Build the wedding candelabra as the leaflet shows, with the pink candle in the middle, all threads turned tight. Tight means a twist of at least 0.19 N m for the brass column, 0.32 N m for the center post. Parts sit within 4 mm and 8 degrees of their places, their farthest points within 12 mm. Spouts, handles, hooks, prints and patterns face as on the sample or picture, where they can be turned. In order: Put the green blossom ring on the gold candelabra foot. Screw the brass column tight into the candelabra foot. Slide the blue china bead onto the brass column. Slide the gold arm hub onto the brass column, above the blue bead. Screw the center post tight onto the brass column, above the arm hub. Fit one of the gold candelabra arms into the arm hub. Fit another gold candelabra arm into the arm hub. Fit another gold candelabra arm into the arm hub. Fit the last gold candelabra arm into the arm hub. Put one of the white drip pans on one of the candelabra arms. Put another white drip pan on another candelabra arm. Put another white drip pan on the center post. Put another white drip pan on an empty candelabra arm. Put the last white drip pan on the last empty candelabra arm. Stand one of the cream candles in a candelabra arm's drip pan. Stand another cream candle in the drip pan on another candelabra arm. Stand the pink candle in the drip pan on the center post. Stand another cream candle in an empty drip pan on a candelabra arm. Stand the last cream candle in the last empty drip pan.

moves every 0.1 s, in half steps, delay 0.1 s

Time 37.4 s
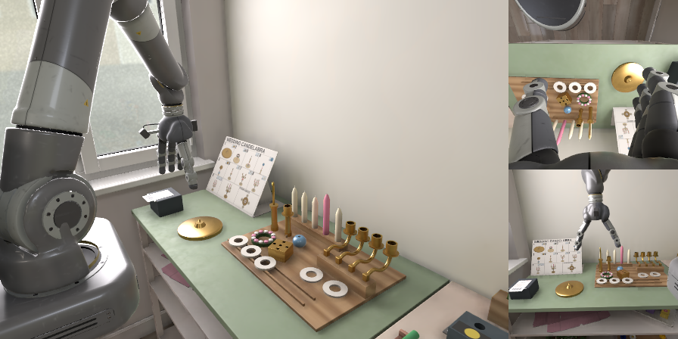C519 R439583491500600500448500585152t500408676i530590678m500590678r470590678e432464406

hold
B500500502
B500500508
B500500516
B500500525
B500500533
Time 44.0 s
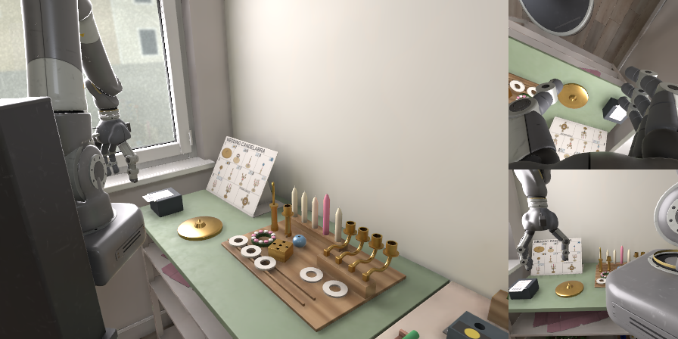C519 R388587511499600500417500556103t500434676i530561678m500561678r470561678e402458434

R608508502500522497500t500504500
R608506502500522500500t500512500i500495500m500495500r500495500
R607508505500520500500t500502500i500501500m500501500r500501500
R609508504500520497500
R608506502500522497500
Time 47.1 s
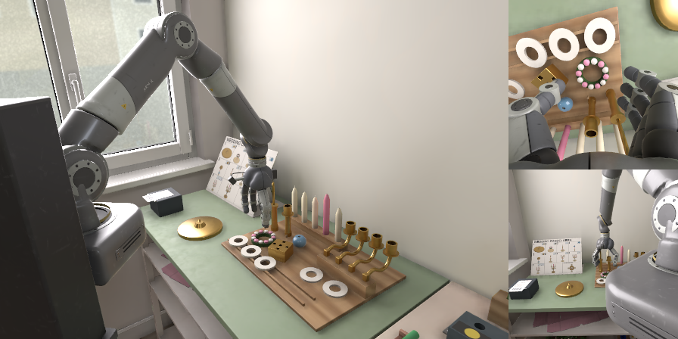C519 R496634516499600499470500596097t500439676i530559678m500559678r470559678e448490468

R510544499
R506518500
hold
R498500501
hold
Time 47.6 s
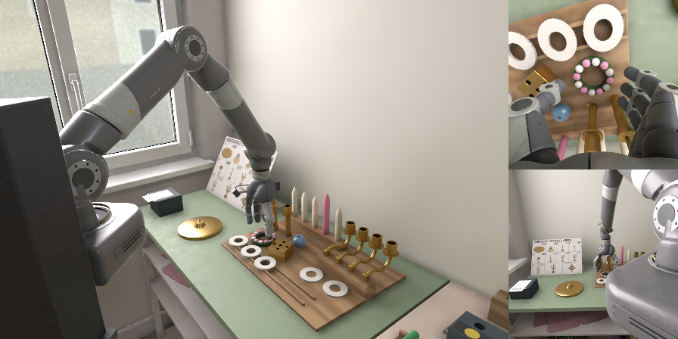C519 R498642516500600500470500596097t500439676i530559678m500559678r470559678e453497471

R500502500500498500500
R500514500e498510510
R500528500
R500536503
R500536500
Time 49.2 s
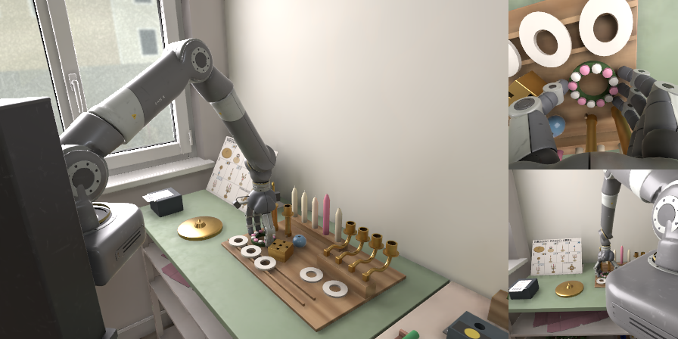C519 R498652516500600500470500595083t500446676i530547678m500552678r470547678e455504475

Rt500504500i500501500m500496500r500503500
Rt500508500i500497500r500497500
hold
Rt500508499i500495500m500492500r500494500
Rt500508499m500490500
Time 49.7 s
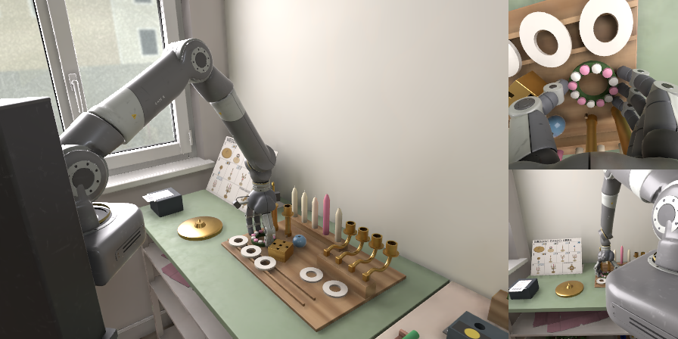C519 R498652516500600500470500595083t500446676i530547678m500552678r470547678e455504475

Rt500508499i500496500m500489500r500496500
Rt500509499i500496499m500488499
R499498498
R499484498i500498500
R495466504
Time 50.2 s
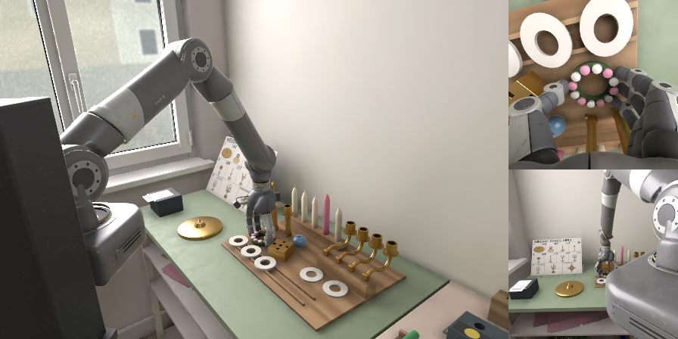C519 R498652516500600500470500595082t500447676i530543678m500552678r470544678e455504475

R470456518
R440458531500498500500
R416466540
R407474545500498500500
R406480547500496500500
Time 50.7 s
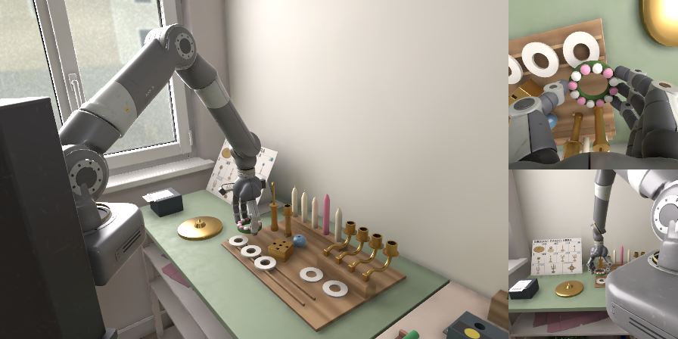C519 R484642523500600501469499595081t500447676i530543678m500552678r470544678e446496475

R404484548
R404486548498496501500
R404484548
R404484548501496502500
R406488547501496502500
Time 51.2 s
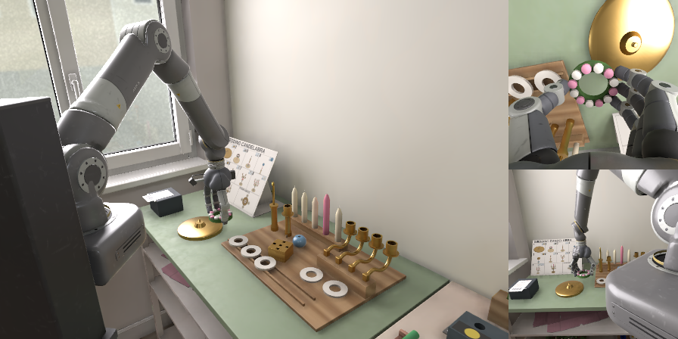C519 R457637537500600500465500594081t500447676i530543678m500551678r470544678e430492480

R409498544
R419510541500498500500
R448522526
R481526511501498502500
R498518501
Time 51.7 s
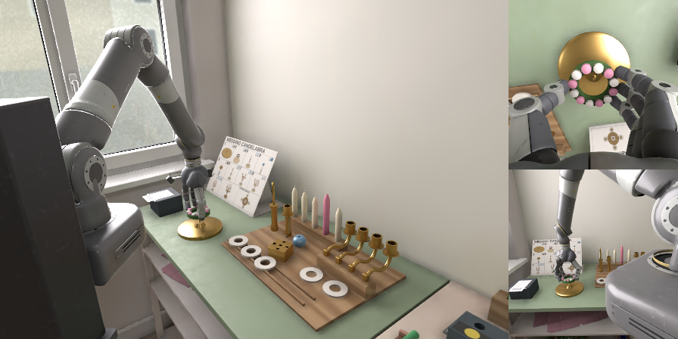C519 R437639546500600500463500593081t500447676i530543678m500551678r470544678e417494485

hold
hold
hold
R501512502
R501522502500500497500
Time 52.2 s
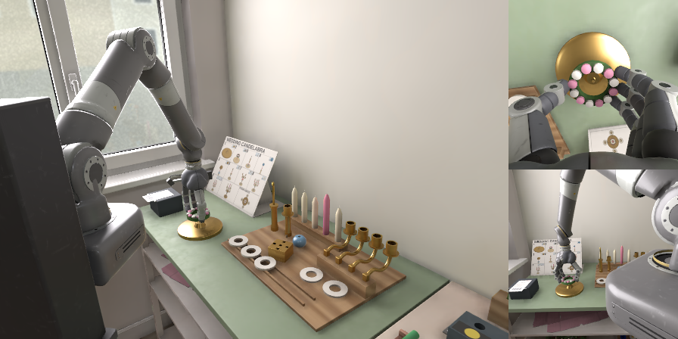C519 R438641546499600501463499593081t500447676i530543678m500551678r470544678e418496486

R501528502
R500526500500500500500e496518514
R502524499
R502524499
R500520500
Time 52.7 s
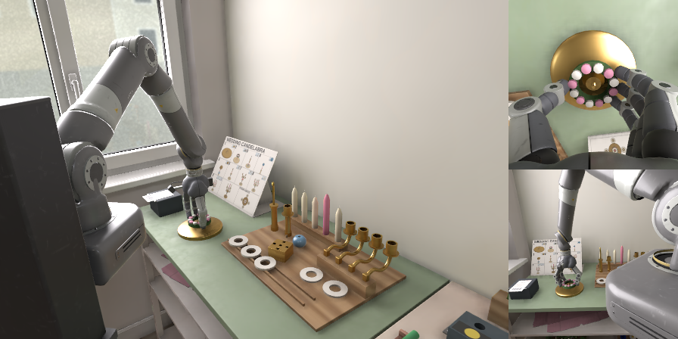C519 R438649546500600501463499593081t500447676i530543678m500551678r470544678e418500490

R500514500t500506500m500492500r500499500
Rt500502500i500499500m500497500
R500502500t500499500i500501500m500501500r500501500
Rt500498500i500503500m500502500r500503500
Rt500497500i500504500m500503500r500504500
Rt500496500i500506500m500504500r500506500
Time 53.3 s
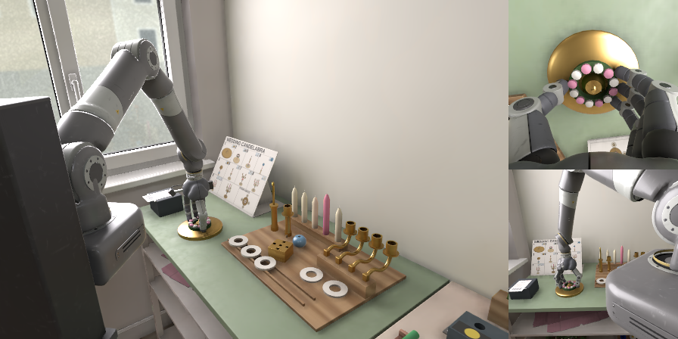C519 R438651546500600501463499593085t500445676i530544678m500553678r470544678e418502491

Rt500490500i500519500m500511500r500519500
Rt500493500i500520500m500512500r500520500
Ri500519499m500508500r500518499
Ri500507499m500499500r500507499
Ri500499500m500496500r500499500
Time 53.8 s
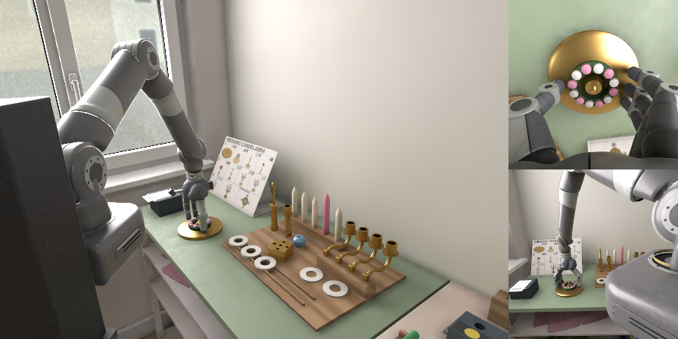C519 R438651546500600501463499593104t500438676i530566678m500564678r470566678e418502491

Ri500495501r500495501
Ri500495501m500497500
Rt500503500i500499500m500499500r500499500
Rt500506500i500498500m500498500r500498500
R500498500t500510500i500496500m500497500r500497500
R500484500r500497500
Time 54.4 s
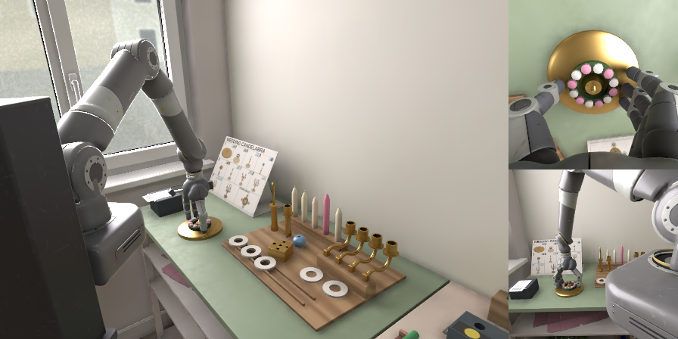C519 R438651546500600501463499593099t500439676i530562678m500561678r470562678e418502491

R500468500t500495500i500499500m500501500r500499500
R502464499i500501500
R500470500
R500486500
R500496500
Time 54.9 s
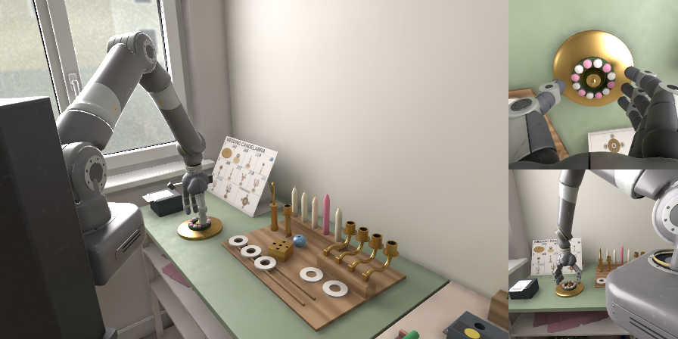C519 R438644546500600501463499593099t500438676i530560678m500560678r470560678e417498488

hold
hold
Rt500496501i500508500m500503501r500508500
Rt500487503i500528498m500511502r500528498
Rt500478502i500544491m500517502r500544491
Rt500476499i500547484m500524499r500547484
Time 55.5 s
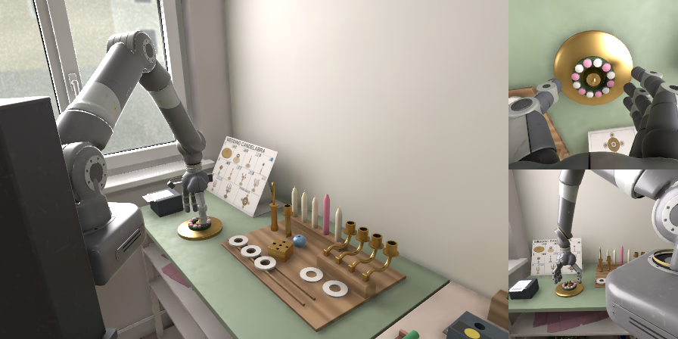C519 R438644546500600501463499593116t500429678i530579678m500569680r470579678e417497488

Rt500486499i500534483r500534483
Rt500493499i500519487m500510498r500519487
Ri500509492m500504499r500510492
Rt500496499i500505496r500505496
Rt500500499m500498500
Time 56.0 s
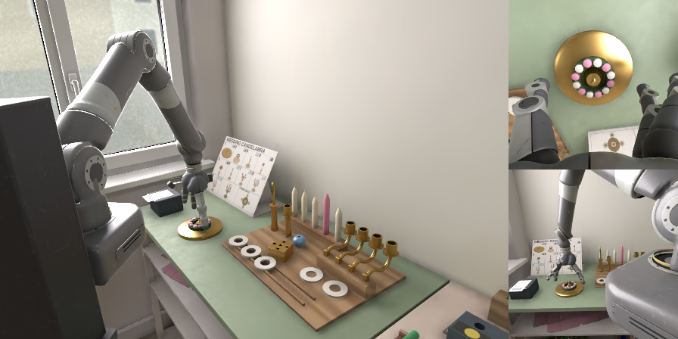C519 R438644546500600501463499593152t500410677i530623658m500590678r470624658e417497488

R513492497500502500500t500509499m500489500
R530480495500504500500t500510499m500488500
R553464491500506500500t500509499m500489500
R572452488500510500500t500508499m500489499
R582444485500512500500t500507500m500489500
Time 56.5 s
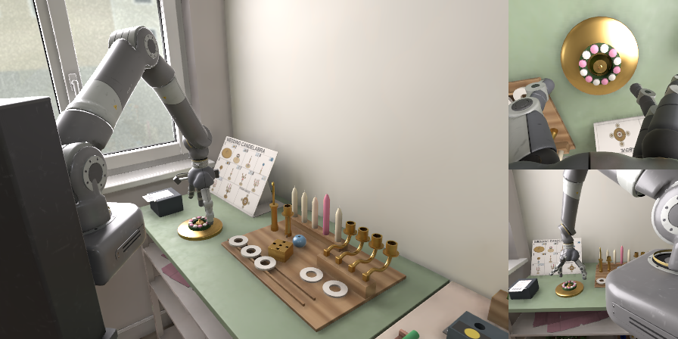C519 R446638545500600501467499594132t500420676i530625657m500576678r470625657e420495485

R585444485500510500500t500507500m500489500
R586444487500510500500t500507500m500488500
R583444486498512501500t500507500m500488500
R583444486497512500500t500508500m500488500
R585444485499512498500t500508499m500488500
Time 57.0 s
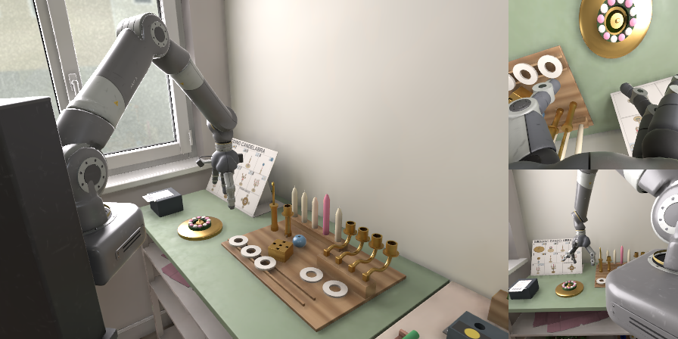C519 R470622541500600501477499597103t500431676i530625657m500557678r470625657e429489478

R586444487500512500500t500509500m500488500
R583442486500512500500t500509500m500488500
R583444486500512500500t500510500m500488500
R583446486500510500500t500510500m500495500
R585452485497510500500t500510500m500495500
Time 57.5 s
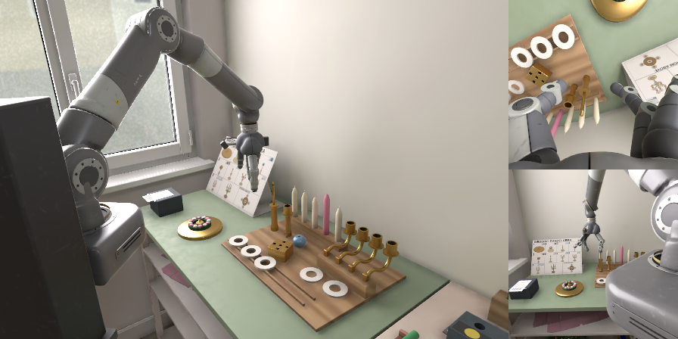C519 R493607537500600501488499599073t500443676i530625657m500539678r470625657e437487472

R579462488497510500500t500511500
R559482492500508500500t500511500
R534500494500506500500t500511500
R517506496t500502499i500499501m500495499r500499501
Rt500502500i500499500m500500499r500500499
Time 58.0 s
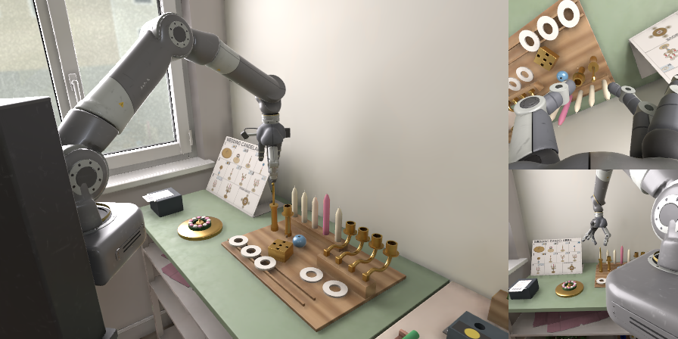C519 R509601535499600500496500600055t500458676i530625657m500536678r470625657e445491471

R500500500502500499500t500502500m500498500r500499500
Rt500506499i500499501m500495499r500497502
Rt500501500i500504497m500501501r500501499
R498502501t500502500m500503501
R498516501
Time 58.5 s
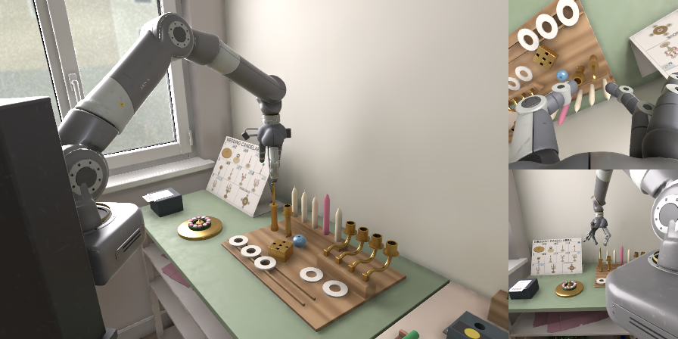C519 R509601535500600500496500600049t500461676i530622660m500533678r470623658e445491471

R498534501i500503497m500502500
R500554500
R500570500i500503497
R500580500e510536523
R498580501
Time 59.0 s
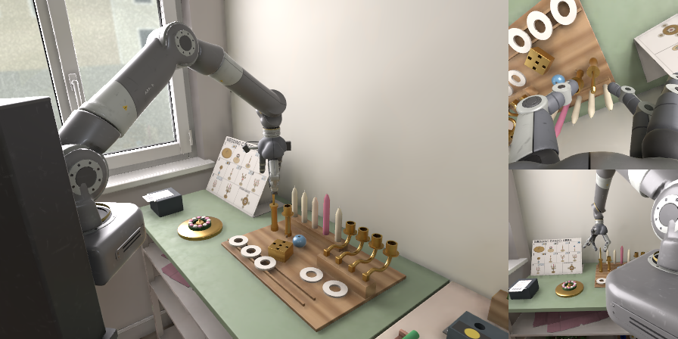C519 R509614535500600500496500600051t500462676i530622659m500536678r470624657e448495474

R498568501
R502552499
R499538498
R497528500
R500514500
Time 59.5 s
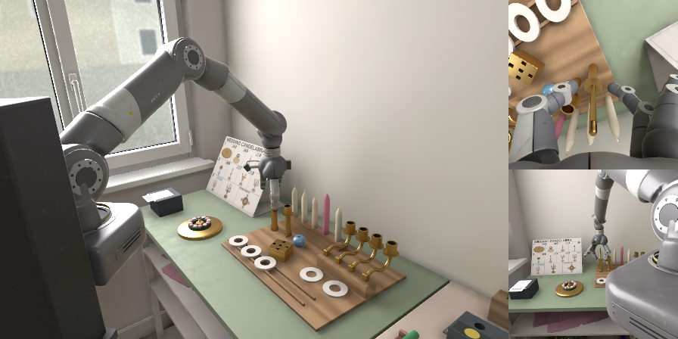C519 R509630535500600500496500600051t500462676i530622659m500536678r470624657e450504479

R502504499
hold
Rt500505500i500503497m500495500
hold
Rt500505500m500495500
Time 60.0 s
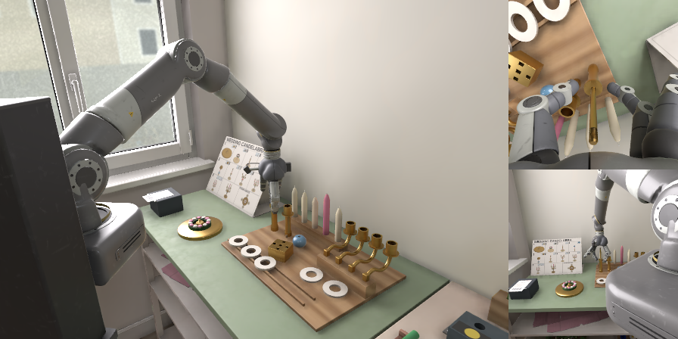C519 R509631535500600500496500600046t500464676i530622660m500533678r470624657e451505479

Rt500505500i500503497m500495500
Rt500505500m500495500
Rt500505500m500495500
Rt500505500m500495500
Rt500505500m500495500
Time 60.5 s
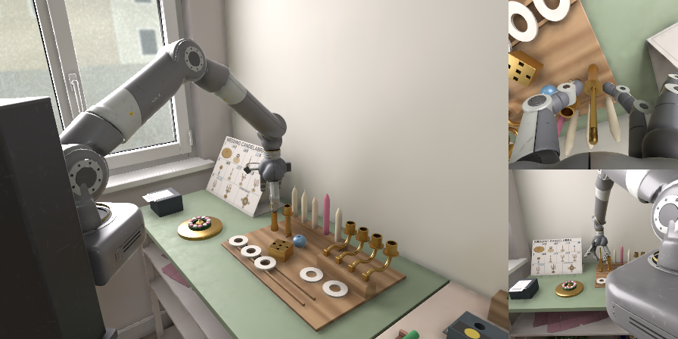C519 R509631535500600500496500600032t500471676i530621660m500526678r470624657e451505479

Rt500501500m500499500
Rt500505499i500503497m500490497r500499501
Rt500512496i500499501m500480492r500497503
Rt500519493i500495504m500470487r500494505
Ri500493505m500472488r500492506
Rt500519493i500492506m500472488r500492506
Ri500492505r500492506
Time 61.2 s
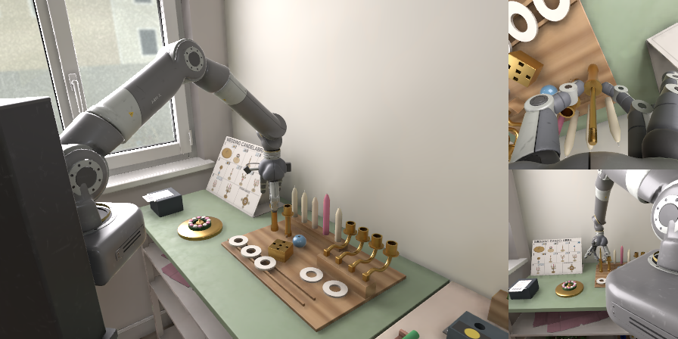C519 R509631535500600500496500600026t500474675i530614666m500523678r470617662e451505479

Ri500492505r500492505
Ri500493504r500492505
R500494500i500493504r500492505
R500478500i500493504r500493504
R489464502500492500500i500494503r500493504
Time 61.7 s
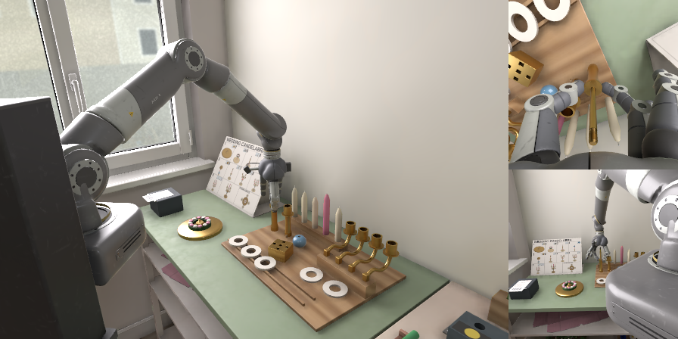C519 R509631535500600500496500600026t500474675i530603673m500523678r470605670e451505479

R463454506500476500500r500493504
R434456512500462500500i500497501r500494503
R415466515500450500500i500497501r500494503
R404476514500442500500
R402482515500440500500
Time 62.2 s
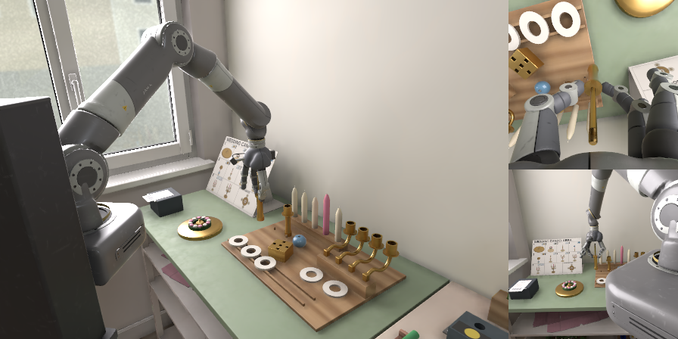C519 R494621537500600501463499593026t500474675i530596676m500523678r470596675e444495475

R401484517498440501500
R400484515497440500500
R400484515500442500500
R401484517500442500500
R402486515500440500500
